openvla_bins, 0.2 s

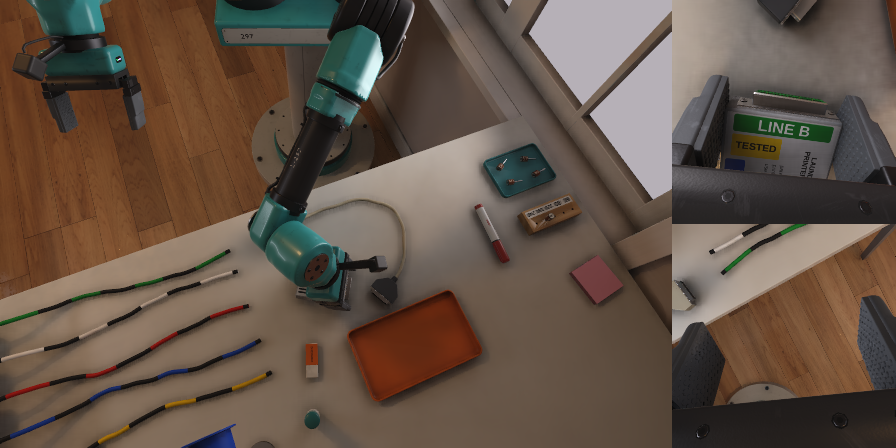R -359 -159 632, 2 87 50, -100 5 -5, 94. L 14 123 812, 37 39 84, -15 92 -36, 70. Camera 821, 4 -37 -93

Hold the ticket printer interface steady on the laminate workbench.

142 136 133 132 133 136 228 129 125 129 128 121 112 162
